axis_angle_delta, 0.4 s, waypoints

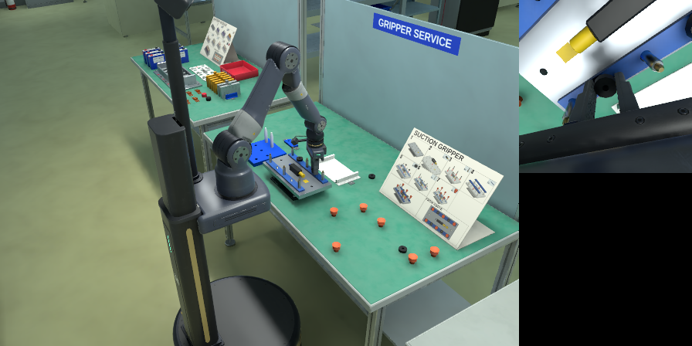R 447 48 90, 0 0 -100, 31 95 0, 28. Base. Camera -480 -1325 1140, 37 76 -54, 88 -47 -5

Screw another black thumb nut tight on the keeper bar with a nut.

position: 0.1 -0.1 0.0; rotation: 0.00 0.00 -1.00 52.1; gripper: 0.0
base: 0.0 0.0 0.0
